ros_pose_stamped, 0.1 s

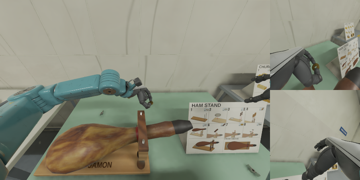R 566 -379 385, 63 11 -77, 74 -37 56, 90, tips 15 -6 124, 21 99 125, 4 99 125. L 469 22 300, -12 -66 -74, -99 3 13, 10, tips 17 -29 107, 18 -64 108, 6 -44 65. Base. Head 14 37. Camera 153 21 615, 77 19 -60, 24 -97 0
right_pose: {position: {x: 0.5657, y: -0.3787, z: 0.3851}, orientation: {x: 0.769, y: 0.542, z: 0.308, w: 0.144}}
right_gripper: {position: 0.0898}
right_thumb: {thumb_x: 0.0151, thumb_y: -0.0057, thumb_z: 0.1242}
right_index: {index_x: 0.0215, index_y: 0.0989, index_z: 0.1254}
right_middle: {middle_x: 0.0038, middle_y: 0.0992, middle_z: 0.1250}
left_pose: {position: {x: 0.4691, y: 0.0217, z: 0.2996}, orientation: {x: 0.664, y: -0.654, z: 0.205, w: 0.298}}
left_gripper: {position: 0.0097}
left_thumb: {thumb_x: 0.0174, thumb_y: -0.0291, thumb_z: 0.1066}
left_index: {index_x: 0.0179, index_y: -0.0638, index_z: 0.1077}
left_middle: {middle_x: 0.0063, middle_y: -0.0437, middle_z: 0.0651}
base: {forward: 0.0000, left: 0.0000, turn_left: 0.000}
head: {pan: 0.244, tilt: 0.650}

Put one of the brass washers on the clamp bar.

right_pose: {position: {x: 0.5656, y: -0.3785, z: 0.3854}, orientation: {x: 0.769, y: 0.542, z: 0.308, w: 0.144}}
right_index: {index_x: 0.0215, index_y: 0.0990, index_z: 0.1254}
right_middle: {middle_x: 0.0039, middle_y: 0.0994, middle_z: 0.1250}
left_pose: {position: {x: 0.4513, y: 0.0237, z: 0.3086}, orientation: {x: 0.633, y: -0.707, z: 0.188, w: 0.255}}
left_gripper: {position: 0.0000}
left_thumb: {thumb_x: 0.0172, thumb_y: -0.0316, thumb_z: 0.1050}
left_index: {index_x: 0.0178, index_y: -0.0592, index_z: 0.1066}
left_middle: {middle_x: 0.0063, middle_y: -0.0437, middle_z: 0.0658}
base: {forward: 0.0000, left: -0.0001, turn_left: 0.000}
head: {pan: 0.241, tilt: 0.650}
